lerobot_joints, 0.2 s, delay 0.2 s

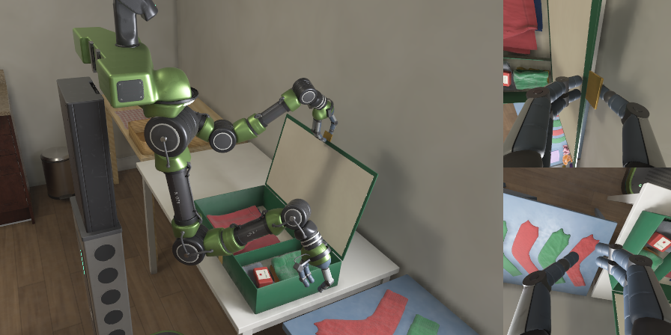R joints 38 2 122 -18 -85 -150, 409 -509 278, 10 -1 -99, -33 94 -4, 24, tips 0 -21 146, 12 20 147, -12 20 147. L joints -23 52 76 -20 -76 -161, 776 -14 491, 26 1 -97, 97 2 26, 19, tips 0 20 147, 12 -16 147, -12 -16 147. Torso joints 768. Base. Camera -251 -1275 1185, 43 77 -47, 89 -46 5
{"right_j1.pos": 37.9, "right_j2.pos": 1.9, "right_j3.pos": 122.5, "right_j4.pos": -17.9, "right_j5.pos": -85.1, "right_j6.pos": -150.0, "right_grip.pos": 19, "right_thumb_x.pos": 0.0, "right_thumb_y.pos": -20.9, "right_thumb_z.pos": 145.6, "right_index_x.pos": 11.5, "right_index_y.pos": 20.3, "right_index_z.pos": 146.5, "right_middle_x.pos": -11.5, "right_middle_y.pos": 19.9, "right_middle_z.pos": 146.8, "left_j1.pos": -22.7, "left_j2.pos": 52.2, "left_j3.pos": 75.8, "left_j4.pos": -20.2, "left_j5.pos": -76.1, "left_j6.pos": -160.5, "left_grip.pos": 15, "left_thumb_x.pos": 0.0, "left_thumb_y.pos": 20.2, "left_thumb_z.pos": 146.7, "left_index_x.pos": 11.5, "left_index_y.pos": -15.7, "left_index_z.pos": 146.7, "left_middle_x.pos": -11.5, "left_middle_y.pos": -16.0, "left_middle_z.pos": 147.0, "t1.pos": 768.1, "forward.pos": 0.0, "left.pos": 0.0, "turn_left.pos": 0.0}

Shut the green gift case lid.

{"right_j1.pos": 38.0, "right_j2.pos": 1.9, "right_j3.pos": 122.5, "right_j4.pos": -17.8, "right_j5.pos": -85.1, "right_j6.pos": -150.0, "right_grip.pos": 19, "right_thumb_x.pos": 0.0, "right_thumb_y.pos": -21.3, "right_thumb_z.pos": 145.5, "right_index_x.pos": 11.5, "right_index_y.pos": 20.6, "right_index_z.pos": 146.7, "right_middle_x.pos": -11.5, "right_middle_y.pos": 20.2, "right_middle_z.pos": 146.8, "left_j1.pos": -23.1, "left_j2.pos": 51.2, "left_j3.pos": 78.4, "left_j4.pos": -20.3, "left_j5.pos": -77.8, "left_j6.pos": -160.9, "left_grip.pos": 13, "left_thumb_x.pos": 0.0, "left_thumb_y.pos": 17.7, "left_thumb_z.pos": 145.3, "left_index_x.pos": 11.5, "left_index_y.pos": -16.4, "left_index_z.pos": 146.6, "left_middle_x.pos": -11.5, "left_middle_y.pos": -15.9, "left_middle_z.pos": 147.0, "t1.pos": 768.1, "forward.pos": 0.0, "left.pos": -0.1, "turn_left.pos": 0.0}
